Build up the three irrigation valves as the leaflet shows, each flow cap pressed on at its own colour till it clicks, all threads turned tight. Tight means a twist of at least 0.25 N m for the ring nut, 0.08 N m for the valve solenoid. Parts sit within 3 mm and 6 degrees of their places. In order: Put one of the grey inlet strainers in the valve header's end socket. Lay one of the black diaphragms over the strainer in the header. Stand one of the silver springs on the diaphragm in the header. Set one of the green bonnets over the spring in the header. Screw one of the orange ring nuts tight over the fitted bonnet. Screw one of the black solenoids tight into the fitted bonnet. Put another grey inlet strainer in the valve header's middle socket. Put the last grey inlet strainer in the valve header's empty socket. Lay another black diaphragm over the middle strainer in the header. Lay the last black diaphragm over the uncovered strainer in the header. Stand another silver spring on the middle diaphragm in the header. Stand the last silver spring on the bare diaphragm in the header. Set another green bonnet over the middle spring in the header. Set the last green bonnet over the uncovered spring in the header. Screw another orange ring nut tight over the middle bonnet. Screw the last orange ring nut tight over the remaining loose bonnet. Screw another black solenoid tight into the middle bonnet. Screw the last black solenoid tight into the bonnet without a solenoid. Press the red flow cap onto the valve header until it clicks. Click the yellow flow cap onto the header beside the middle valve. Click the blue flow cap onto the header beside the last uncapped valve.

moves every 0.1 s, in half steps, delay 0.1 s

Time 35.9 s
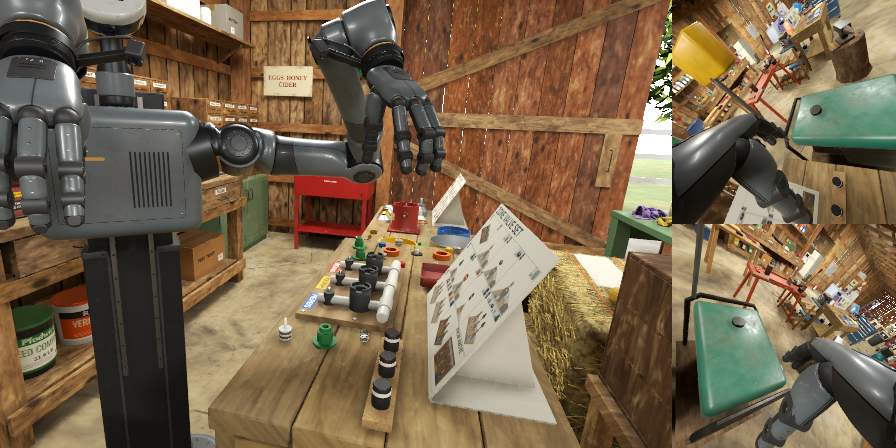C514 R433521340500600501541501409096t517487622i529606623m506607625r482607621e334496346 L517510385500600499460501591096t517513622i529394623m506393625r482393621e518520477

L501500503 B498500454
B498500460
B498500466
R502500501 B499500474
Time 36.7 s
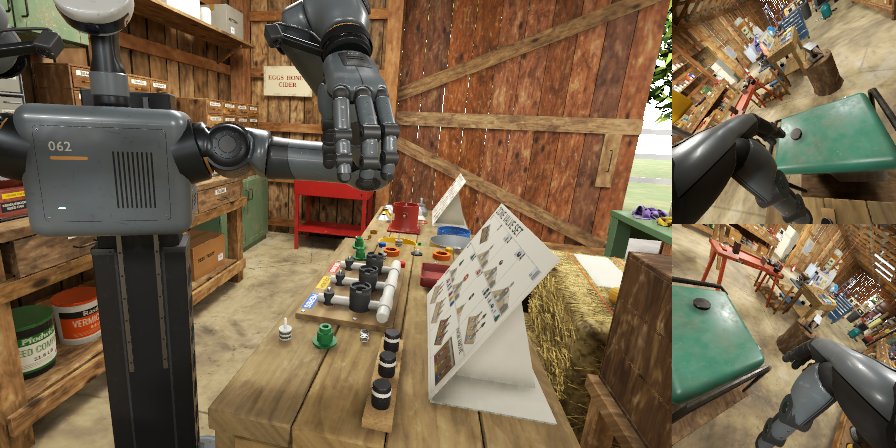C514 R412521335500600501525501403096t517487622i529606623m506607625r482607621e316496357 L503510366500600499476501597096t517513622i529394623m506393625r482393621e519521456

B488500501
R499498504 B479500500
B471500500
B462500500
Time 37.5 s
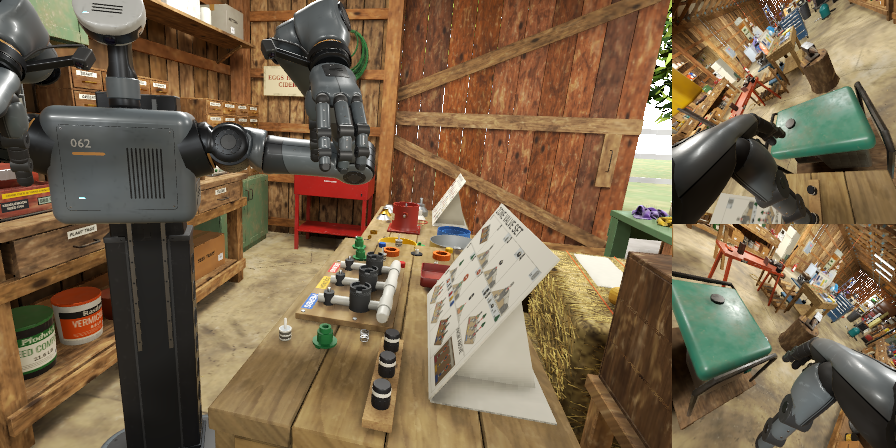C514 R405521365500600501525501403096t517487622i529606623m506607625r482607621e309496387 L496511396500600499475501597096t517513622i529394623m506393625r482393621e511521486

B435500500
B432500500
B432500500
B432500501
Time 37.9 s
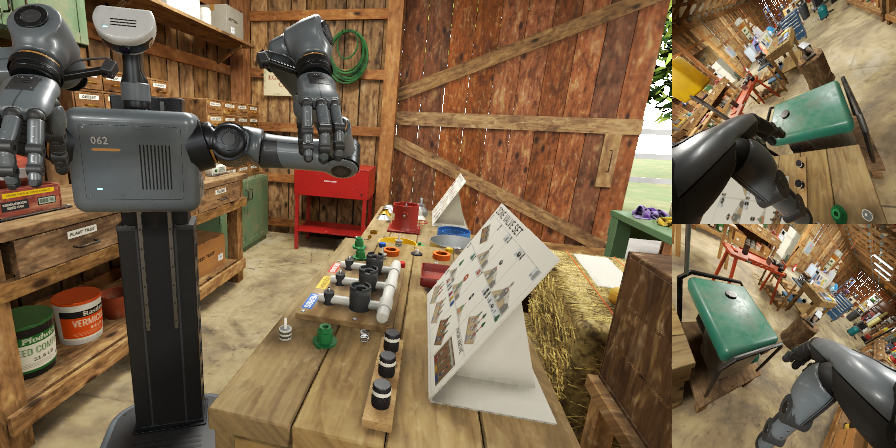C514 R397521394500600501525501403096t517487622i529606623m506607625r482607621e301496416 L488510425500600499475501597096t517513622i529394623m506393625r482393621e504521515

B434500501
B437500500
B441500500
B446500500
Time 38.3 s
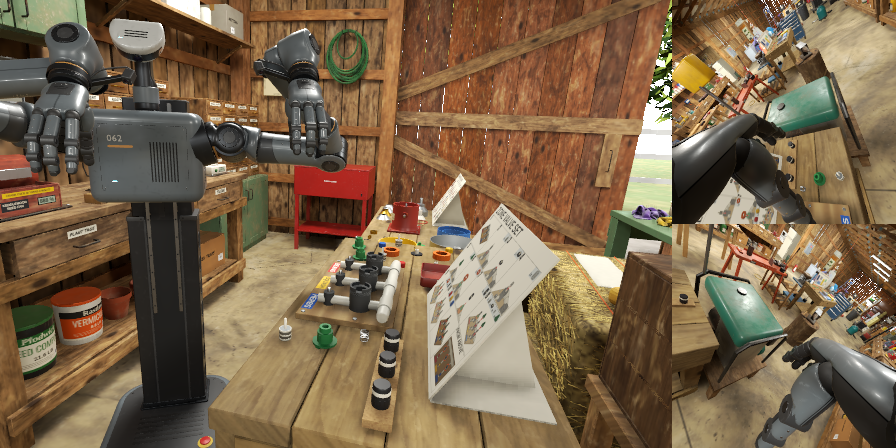C514 R390521422500600501525501403096t517487622i529606623m506607625r482607621e294496443 L481510452500600499475501597096t517513622i529394623m506393625r482393621e497521543

B452500500
B459500500
B467500500
B476500500
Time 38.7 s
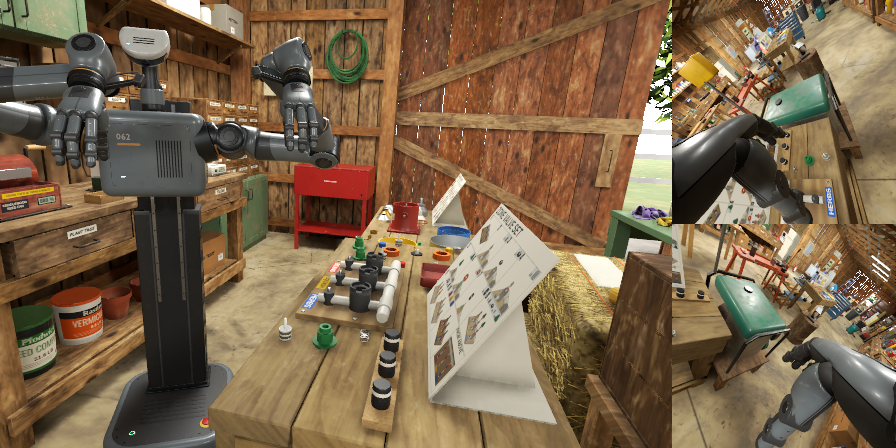C514 R385521440500600500525500403096t517487622i529606623m506607625r482607621e290496461 L476510471500600499475501597096t517513622i529394623m506393625r482393621e492521561

B485500500
B494500501
B500500504
B503500511
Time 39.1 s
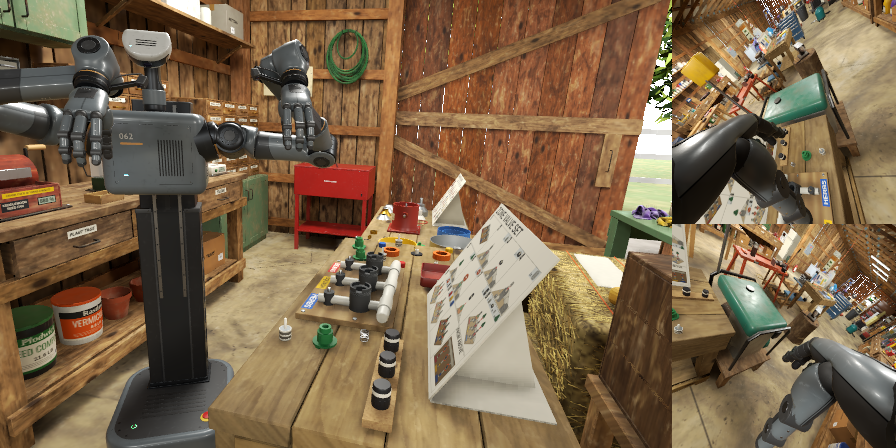C514 R385521443500600501525501403096t517487622i529606623m506607625r482607621e289496465 L475510474500600499475501597096t517513622i529394623m506393625r482393621e491521564

B505500520
B506500528
R503498503 L502500505 B508500535
L503500503 B510501541
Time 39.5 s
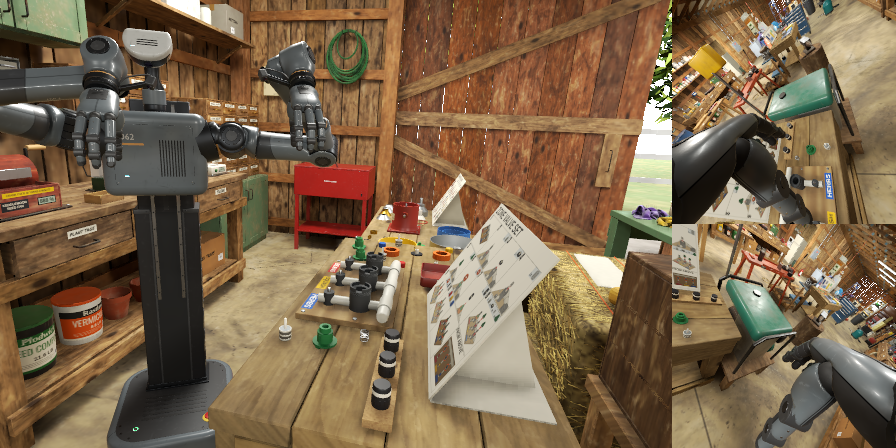C514 R395521443500600501533501406096t517487622i529606623m506607625r482607621e298496457 L483510481500600499468501595096t517513622i529394623m506393625r482393621e492521572

B512501548
B513501553
B514501559
R501500503 L501500503 B515501564
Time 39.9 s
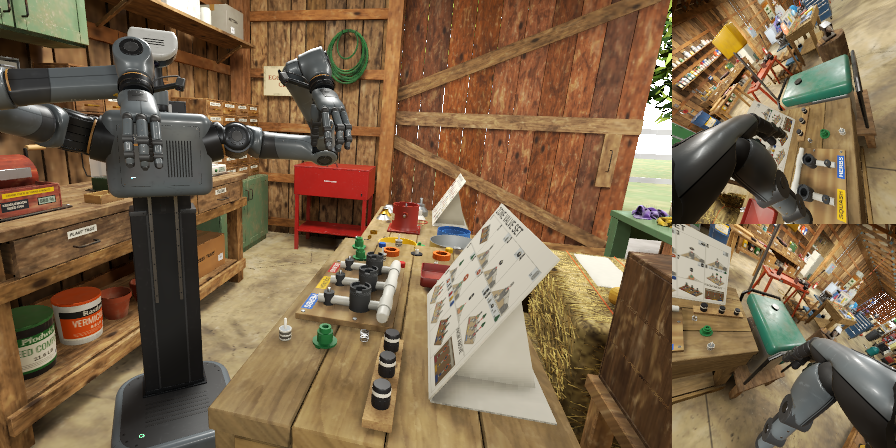C514 R420521445500600501550501413096t517487622i529606623m506607625r482607621e318496443 L499510499500600499451501587096t517513622i529394623m506393625r482393621e491521588

B517501568
L501500503 B518501572
R503500499 B518502576
B519502579
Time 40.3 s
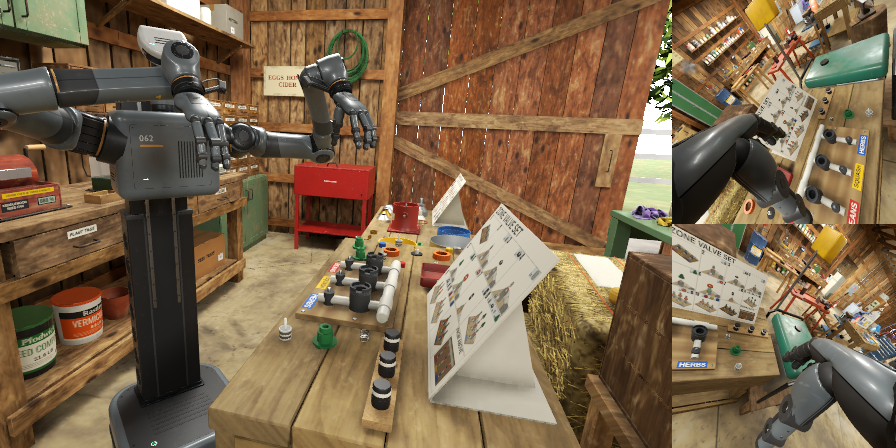C514 R445521453500600501566501425096t517487622i529606623m506607625r482607621e349496430 L512511521500600499435501576096t517513622i529394623m506393625r482393621e486521609

B520502580
B520502580
B520502581
B520502581
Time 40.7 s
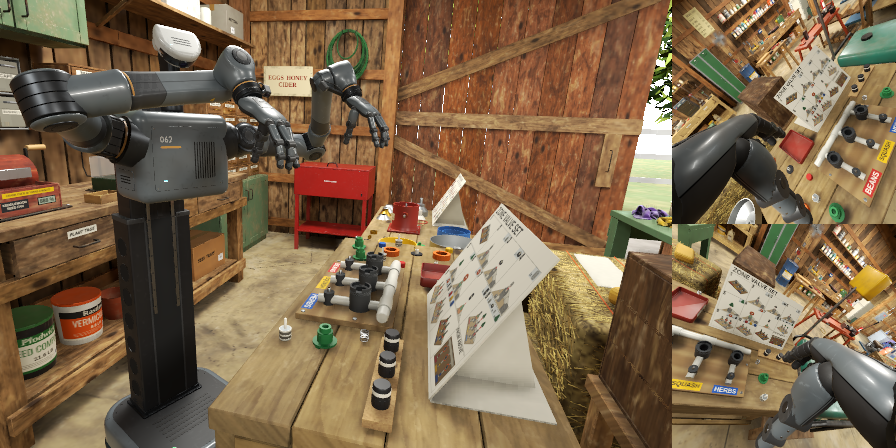C514 R474521470499600501583501444096t517487622i529606623m506607625r482607621e388496423 L522510553501600499418501557096t517513622i529394623m506393625r482393621e475521631

B520502579
B519502577
B518502575
B517502572
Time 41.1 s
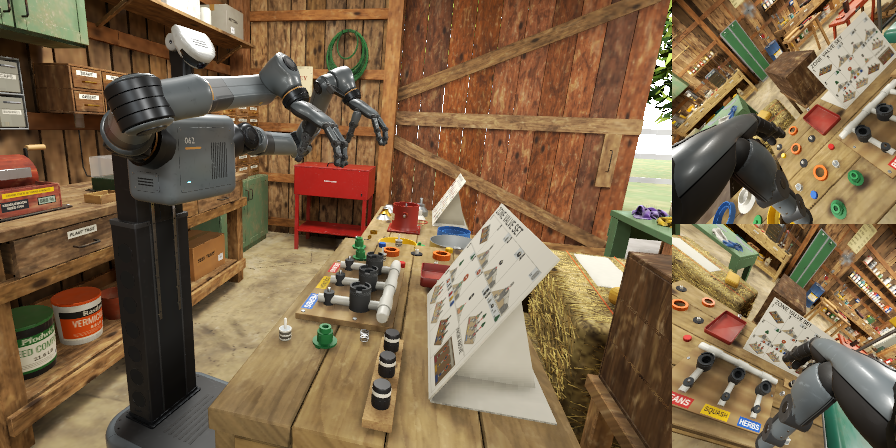C514 R498521492499600500594501465096t517487622i529606623m506607625r482607621e425496426 L524511585501600500406501535096t517513622i529394623m506393625r482393621e459521649

B517502568
B516502563
B514501558
B513501552
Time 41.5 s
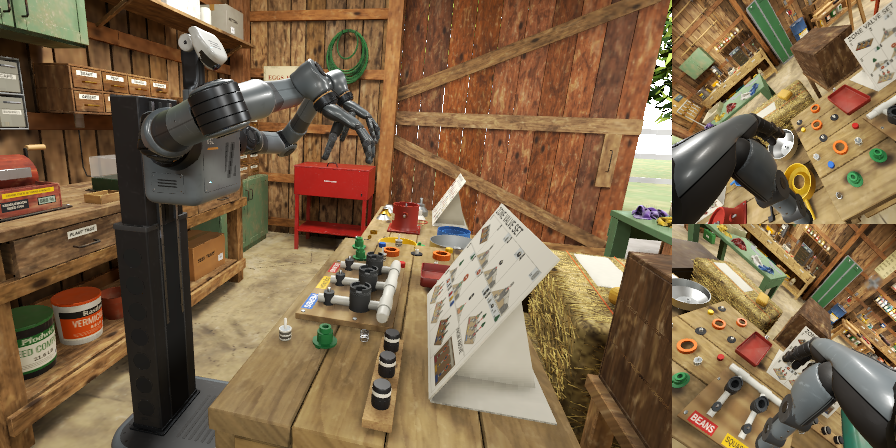C514 R512521515499600500599501485096t517487622i529606623m506607625r482607621e454496435 L520511611501600500401501516096t517513622i529394623m506393625r482393621e443521661

B511501546
L499498497 B510501541
B508501534
R499500497 B506501527
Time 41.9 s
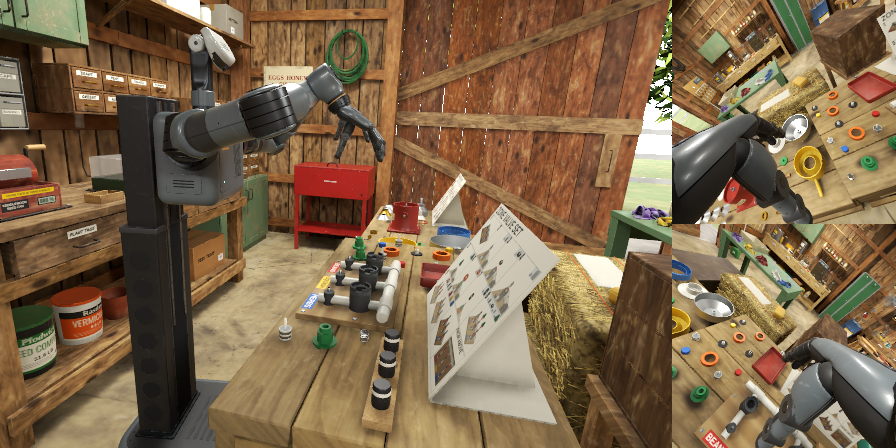C514 R519521531499600500600501497096t517487622i529606623m506607625r482607621e472496444 L515510626501600500400501503096t517513622i529394623m506393625r482393621e432521666

B504501520
B503501513
R497498497 L499500496
hold
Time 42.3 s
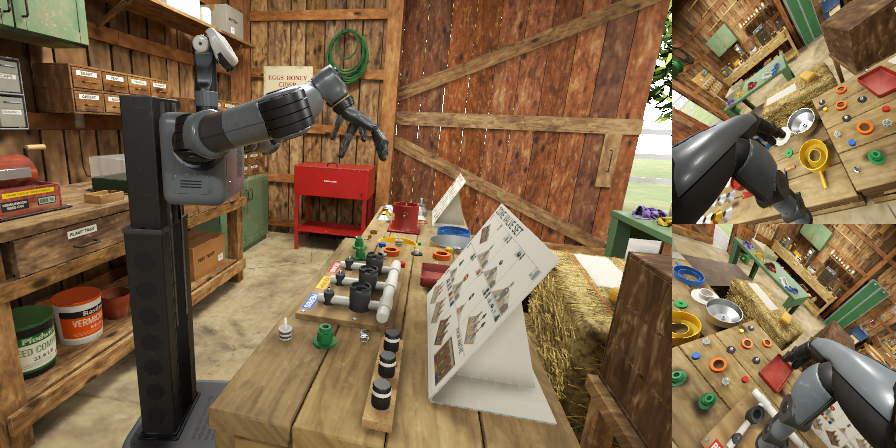C514 R521521535499600500600501501096t517487622i529606623m506607625r482607621e477496447 L513511631501600500400501499096t517513622i529394623m506393625r482393621e429521668

R501500498
hold
hold
B500500500
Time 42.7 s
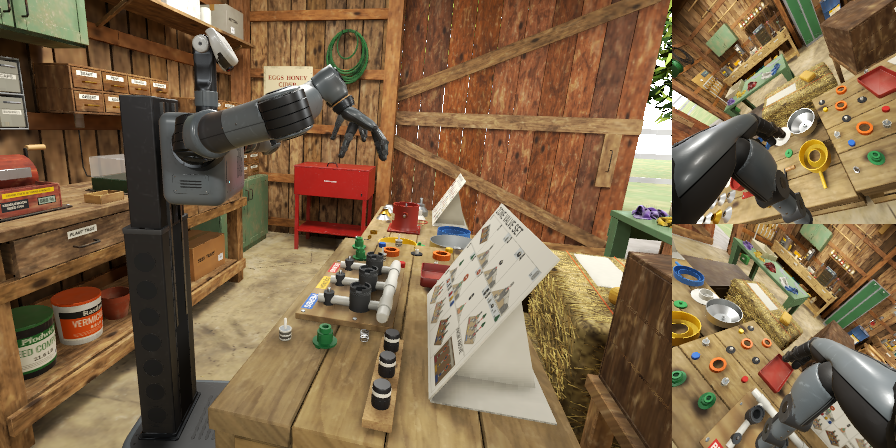C514 R521521535499600500600501501096t517487622i529606623m506607625r482607621e477496447 L513510630501600500400501499096t517513622i529394623m506393625r482393621e429521667

Lm500502500
Lm500519499r501511501
Lm500544486r504542495
Li500501500m500556464r505563468
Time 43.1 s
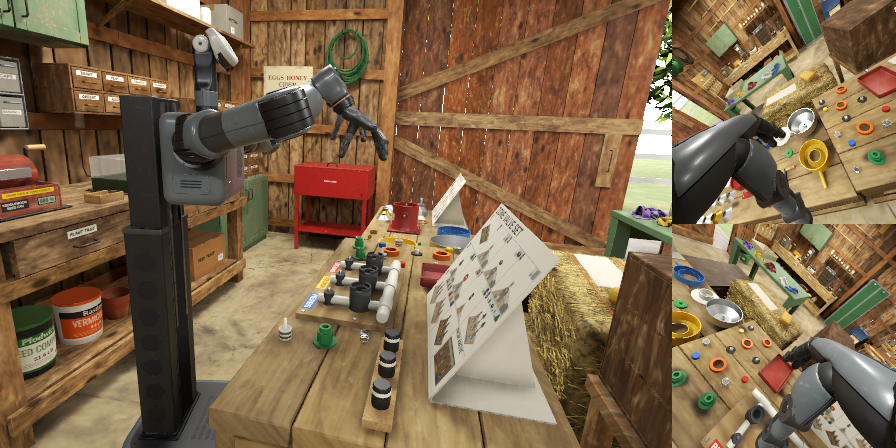C514 R521521535499600500600501501096t517487622i529606623m506607625r482607621e477496447 L513510630501600500400501499092t517513622i529394623m506414623r483408622e429521667

Lm500543457r504553450
Lm500520468r501526456
hold
Lm500502493r500501493
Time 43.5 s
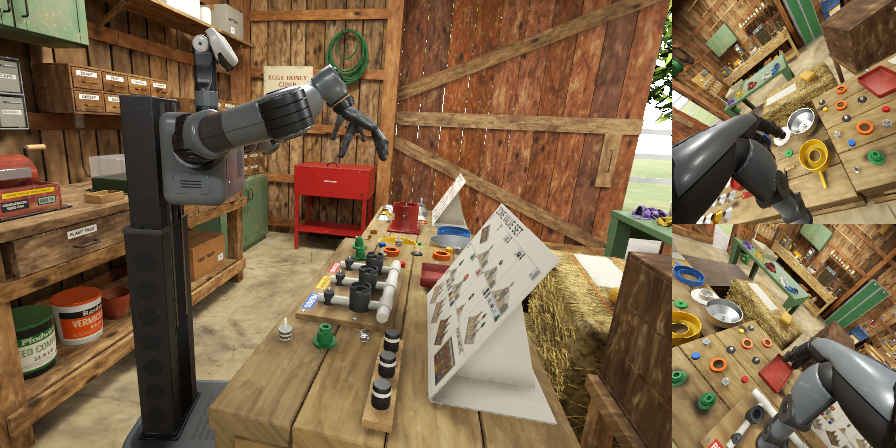C514 R521521535499600500600501501096t517487622i529606623m506607625r482607621e477496447 L513511631501600500400501499071t517513622i529395624m506456580r487460572e429521667

Li500501501m500500495r500499495
R502500488500498500500 L508510495t500494502i499511502
R507502469500496500500 L519526488t500489502i498517502r500499497
R512506445500494500500 L533546478500502500500t500488501
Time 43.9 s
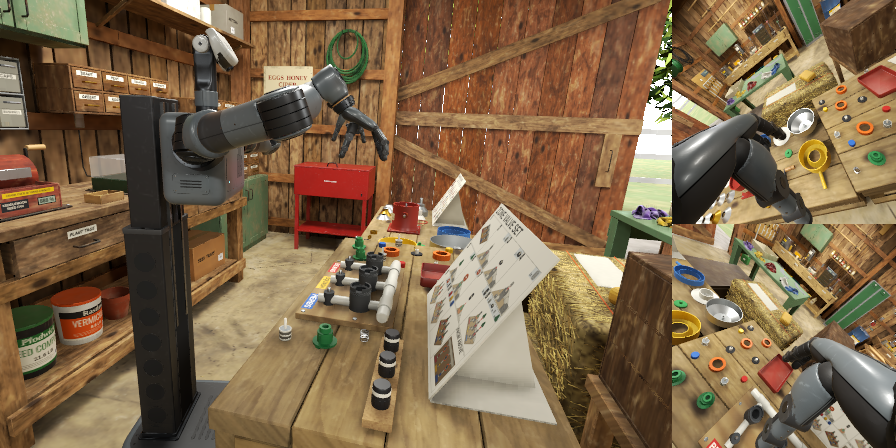C514 R522521532499600500600501503096t517487622i529606623m506607625r482607621e475497444 L515513630501600500400501499061t517508623i528405626m506456575r487459567e429521667

R517508423500490500500 L548564468t500488500i499510499
R519508411500488500500 L556572463500502500500t500490499i499509499
R519508407500488500500 L559576462501504498500t500488500i499510500
R521508408500490500500e428496446 L558578464t500487500i499512500
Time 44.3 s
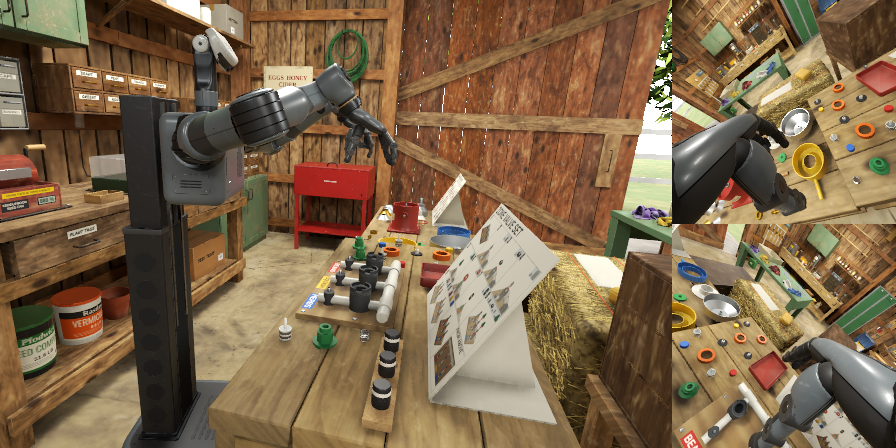C514 R526523513499600500599501511096t517487622i529606623m506607625r482607621e462499431 L527528622500600500400500501040t517494623i527418625m506456575r487460567e434522666

R519508411500490500500 L557580465498502499500t500488500i499512500
R517508425498490499500 L558580464498504499500t500490500i499512500
R514506443498494499500 L560580464501504498500t500492500i500505500
R509504465500496500500 L560580464t500493500i500504500
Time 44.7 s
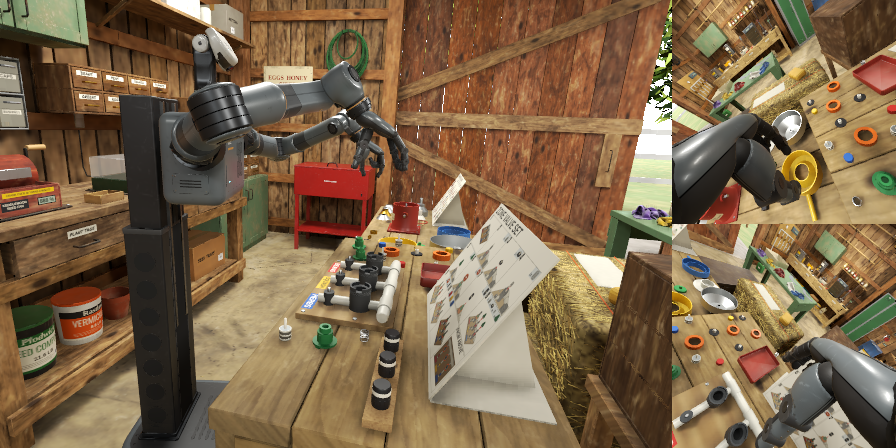C514 R530525497500600500598500518096t517487622i529606623m506607625r482607621e449498423 L540546614500600500400500504020t517481624i525432625m506456575r487460567e443530661

R503500486 L560578464501502498500t500502500i500503499
L560578464t500492499i499513497m500500498r500500498
L558578464499504497500t500499500i500501500m500501500r500501500
L556580463t500496500m500500501r500500501
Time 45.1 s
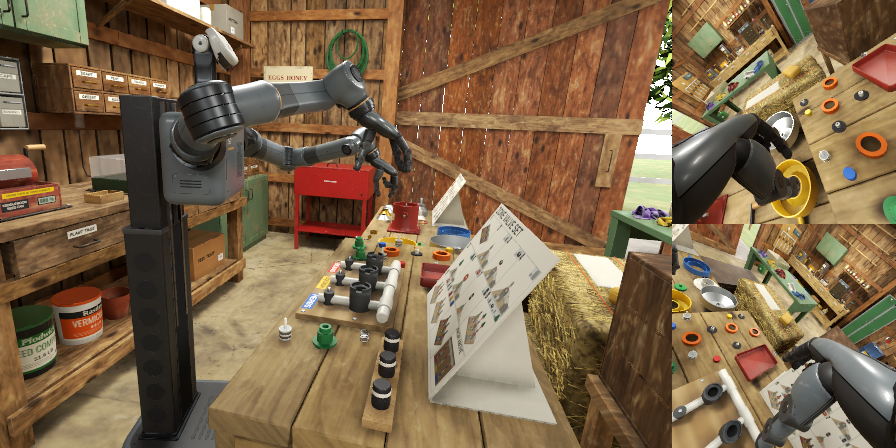C514 R530525495500600500598500519096t517487622i529606623m506607625r482607621e448498422 L553563606500600500400500506011t517475623i525440623m506456574r487460566e453539653

L555584465501502498500t500495499i500501500m500500501r500500501
L550586469501502498500t501485496i499513495m500500497r500500498
L541588475501502498500t500498500i500501500m500500499r500500499
L529578485t500503502i501493502m500500501
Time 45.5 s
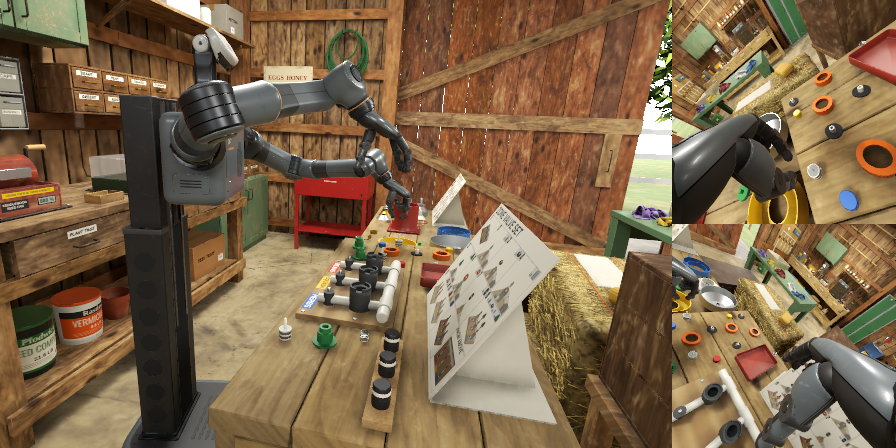C514 R530525495500600500598500519096t517487622i529606623m506607625r482607621e448498422 L565584599499600500400499507002t517468622i525442623m506456573r487460566e460546644

L513564492t499507502m500500502r500500501
L503540497
L500516500
hold
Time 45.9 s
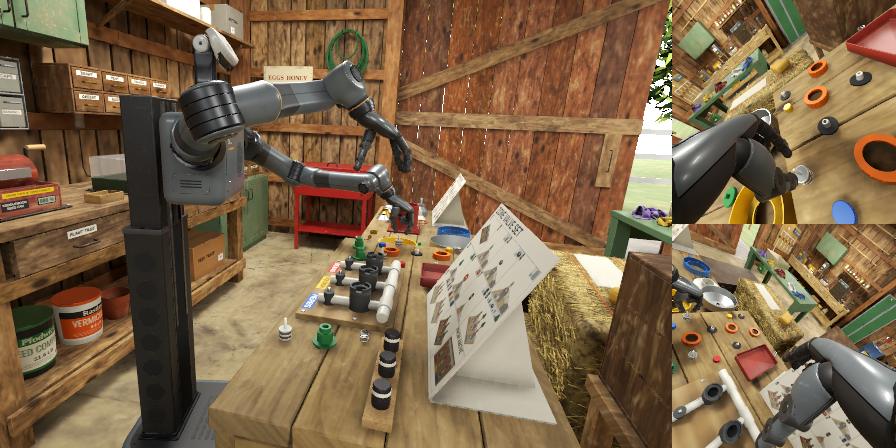C514 R530525495500600500598500519096t517487622i529606623m506607625r482607621e448498422 L566591598500600500400500507011t517473623i525434625m506456575r487460566e460550641

hold
Li500501500
L496506499500502500500t500496501i499506500
L494514498
L496518501t500495500i499506500
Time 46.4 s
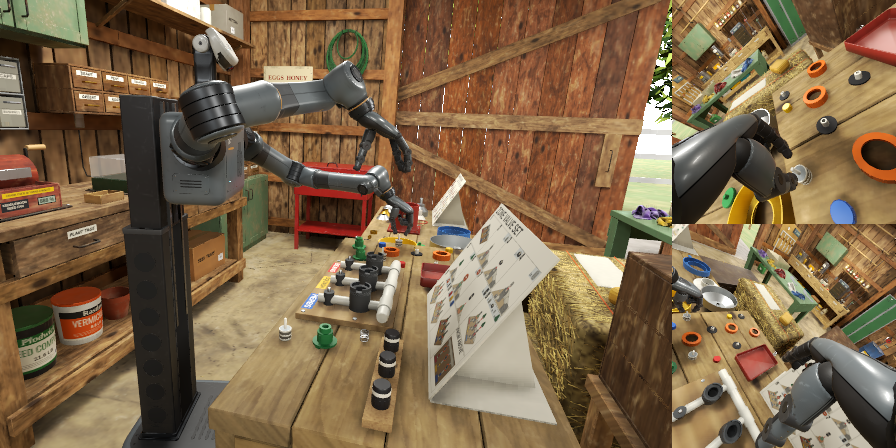C514 R530525495500600500598500519096t517487622i529606623m506607625r482607621e448498422 L565593598500600500400500508006t517470624i525439625m506456575r487460566e460551641

R500500500 L498516499t500494500i499506500
Lt500494500i499506500
L500502500t500495500i499507500
Lt500494499i499507499
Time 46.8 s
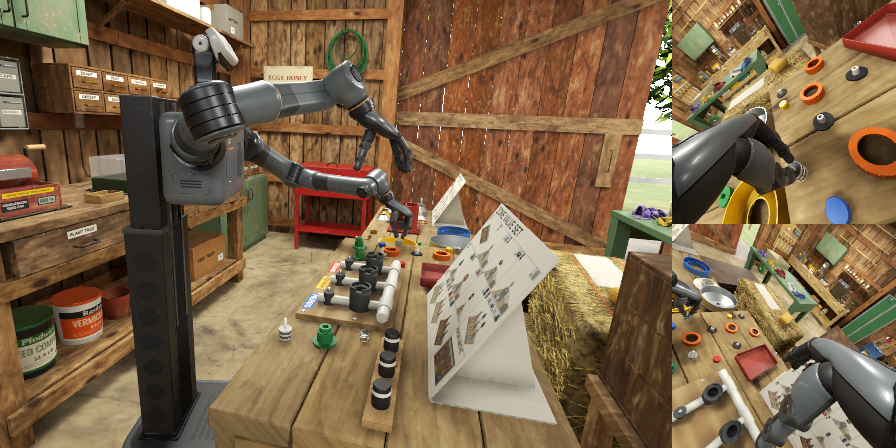C514 R530525495500600500598500519096t517487622i529606623m506607625r482607621e448498422 L565595598500600500400500508000t517464624i524445626m506456575r487460566e459551641

Lt500494499
Lt501496499i500505498
Lt501494498i499507497m500500497r500500498
Lt502494498r500500497
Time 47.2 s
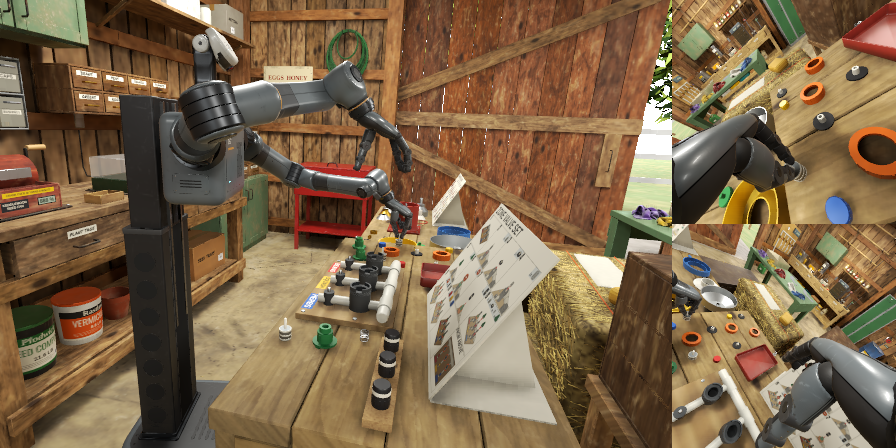C514 R530525495500600500598500519096t517487622i529606623m506607625r482607621e448498422 L565595598500600500400500508000t516463624i524447625m506456574r487460566e459551641

Lm500500497
Lm500500497r500500497
hold
L498496499m500500497r500500497
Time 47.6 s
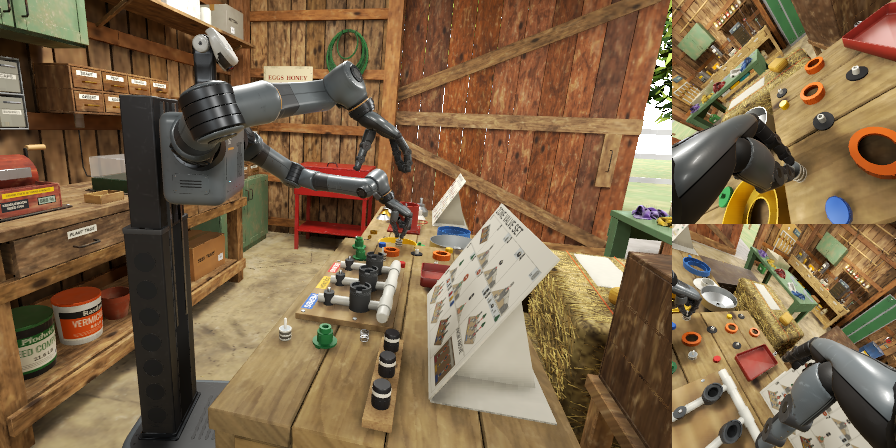C514 R530525495500600500598500519096t517487622i529606623m506607625r482607621e448498422 L565595598500600500400500508000t516463624i524447625m506456570r487460562e459551641

L498478495e504488508
L495458485m500500497r500499498
L482448455500506500500
L470450425500510500500
